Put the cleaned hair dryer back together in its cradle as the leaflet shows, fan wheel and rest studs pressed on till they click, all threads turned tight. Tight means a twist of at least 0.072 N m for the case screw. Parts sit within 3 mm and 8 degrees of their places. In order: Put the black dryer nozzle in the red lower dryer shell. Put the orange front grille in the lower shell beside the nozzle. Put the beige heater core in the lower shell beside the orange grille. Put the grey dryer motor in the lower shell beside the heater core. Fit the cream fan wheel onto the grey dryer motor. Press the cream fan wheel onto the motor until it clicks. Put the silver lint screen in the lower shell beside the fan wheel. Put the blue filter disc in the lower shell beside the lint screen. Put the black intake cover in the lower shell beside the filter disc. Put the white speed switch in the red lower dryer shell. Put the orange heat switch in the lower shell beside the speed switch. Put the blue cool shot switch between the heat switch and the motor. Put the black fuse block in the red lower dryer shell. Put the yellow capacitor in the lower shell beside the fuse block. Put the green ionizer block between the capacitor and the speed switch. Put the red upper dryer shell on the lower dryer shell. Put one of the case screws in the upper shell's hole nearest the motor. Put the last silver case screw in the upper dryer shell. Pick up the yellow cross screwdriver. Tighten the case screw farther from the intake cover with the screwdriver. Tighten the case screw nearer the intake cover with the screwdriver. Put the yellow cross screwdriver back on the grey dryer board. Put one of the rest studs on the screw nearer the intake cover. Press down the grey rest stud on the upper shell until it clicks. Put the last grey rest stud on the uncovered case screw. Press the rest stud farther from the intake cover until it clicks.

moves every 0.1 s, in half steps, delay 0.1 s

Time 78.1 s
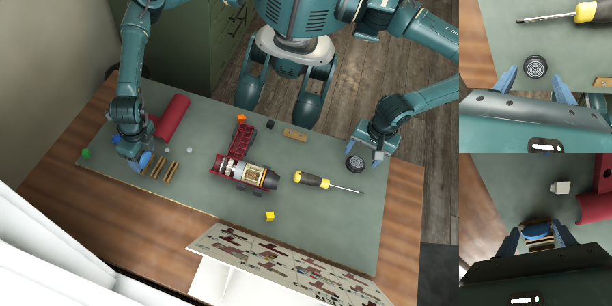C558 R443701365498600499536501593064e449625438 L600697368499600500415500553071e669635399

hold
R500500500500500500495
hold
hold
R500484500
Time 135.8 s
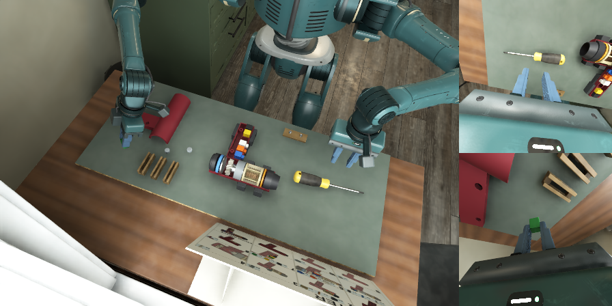C558 R433692375467593486541501409019e437626455 L575674351500600500406500535028e644626382

R619490513501468498500
R620490511500466498500
R620490511500466498500
R619490513500468498500e518482475
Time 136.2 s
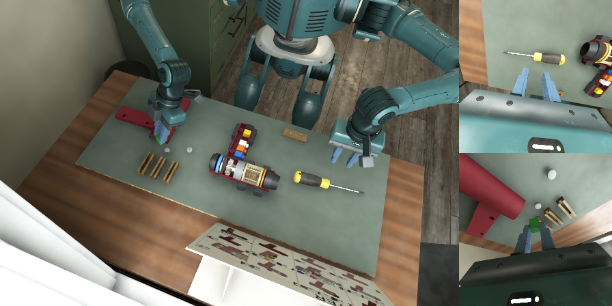C558 R458690378472594478562500421019e437623455 L575674351500600500406500535028e644626382

R619490513500468500500
R619488513498468500500
R619490513498468500500
R619490513498466500500
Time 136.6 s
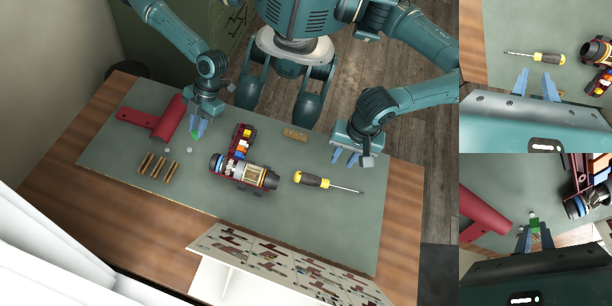C558 R484688380478593472578500438019e442620448 L575674351500600500406500535028e644626382

R618488511498466500500
R615490512497468503500
R602500511497472503500
R583512510496478501500
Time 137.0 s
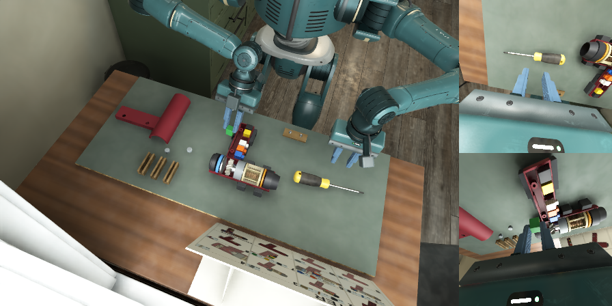C558 R508686383484592465591500458019e451618438 L575674351500600500406500535028e644626382

R547526505498488500500
R517532502
R502522500
hold
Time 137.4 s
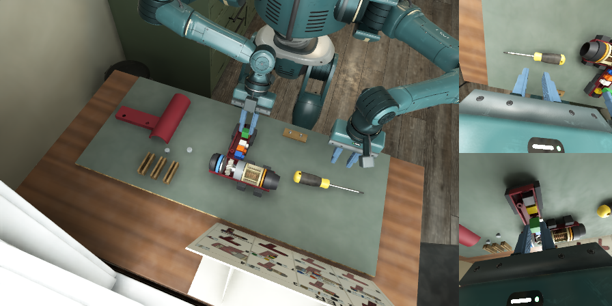C558 R517691384486592463594501465019e457621432 L575674351500600500406500535028e644626382

hold
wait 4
R498498500
hold
hold
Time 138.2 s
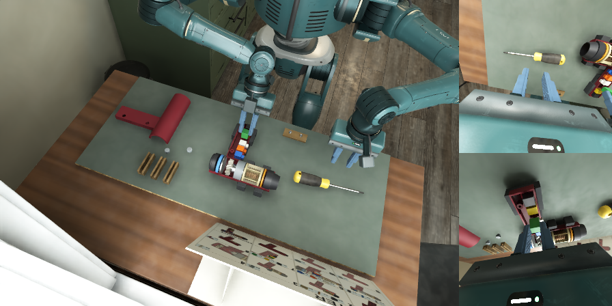C558 R517691384486592463594501465019e457621432 L575674351500600500406500535028e644626382

hold
R500500500498498499500
R500502500
R500510502
R500520500
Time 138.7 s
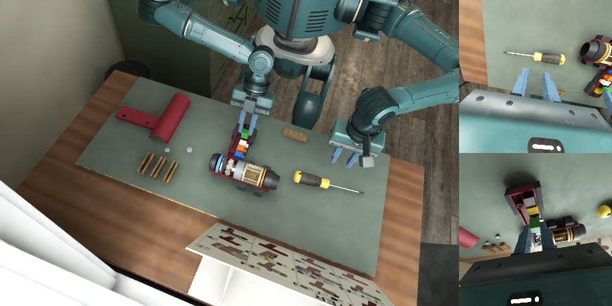C558 R517691384487592462594500466019e457621432 L575674351500600500406500535028e644626382

R500524500
R500524500
R500524502
R500522500
